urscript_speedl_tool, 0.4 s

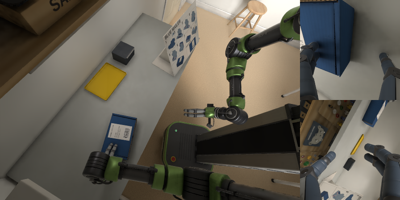R 283 721 237, -88 44 15, -46 -78 -41, 60, tips 0 -39 146, 12 38 146, -12 38 147. L -131 763 -16, 6 94 35, -19 35 -92, 126, tips 0 73 146, 12 -72 146, -12 -73 146. Base. Camera 1617, 8 92 38, 100 -9 0

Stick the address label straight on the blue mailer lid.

speedl(in_tool([0.001, 0.001, 0.001, 0.00, 0.00, 0.00]), a=5) # right
rq_move(133) # right
set_thumb([0.000, 0.000, 0.000]) # right
set_index([0.000, 0.000, 0.000]) # right
set_middle([0.000, 0.000, 0.000]) # right
speedl(in_tool([0.027, -0.141, -0.106, 0.00, 0.00, 0.00]), a=5) # left
rq_move(72) # left
set_thumb([0.000, -0.035, 0.000]) # left
set_index([0.000, 0.027, -0.002]) # left
set_middle([0.000, 0.029, -0.002]) # left
set_base([0.000, 0.000, 0.000])
